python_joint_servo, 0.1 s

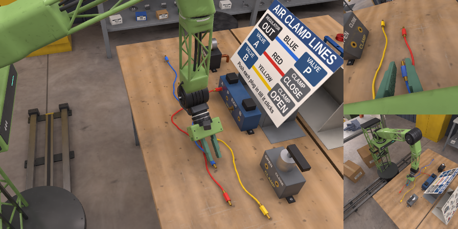R joints 1 65 113 81 -51 -2, 794 -198 34, 12 -77 -63, -99 -16 1, 23. Torso joints 816. Base. Camera 491 -721 886, 18 66 -73, 96 -26 0
arm.servo_j([0.019, 1.135, 1.979, 1.413, -0.882, -0.043])
arm.gripper.move(0.023)
torso.move(0.816)
base.move(0.000, 0.000, 0.000)

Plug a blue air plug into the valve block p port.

arm.servo_j([0.029, 1.157, 1.967, 1.391, -0.884, -0.027])
